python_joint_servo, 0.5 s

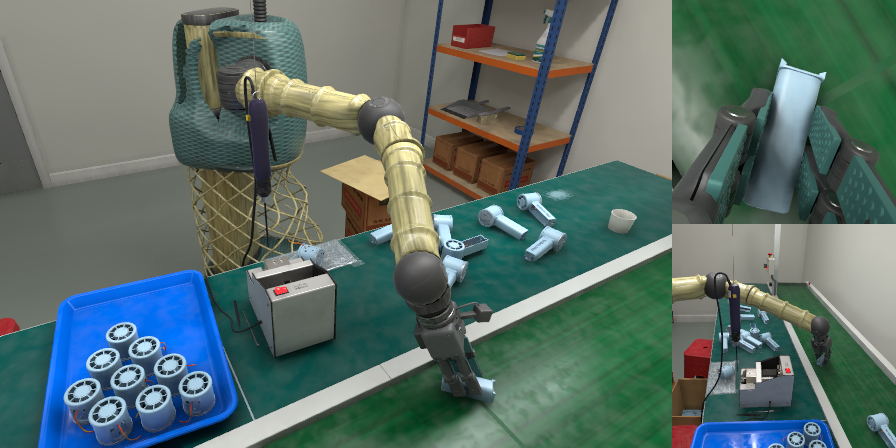R joints 93 19 -73 57 -74 71 98, 815 -869 29, 46 0 -89, -1 -100 0, 28. Torso joints 533. Camera 721 -1447 672, -22 82 -52, 96 28 2
arm.servo_j([1.615, 0.336, -1.271, 0.998, -1.286, 1.234, 1.703])
arm.gripper.move(0.028)
torso.move(0.533)

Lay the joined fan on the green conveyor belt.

arm.servo_j([1.672, 0.230, -1.391, 1.142, -1.507, 1.411, 1.763])
arm.gripper.move(0.000)
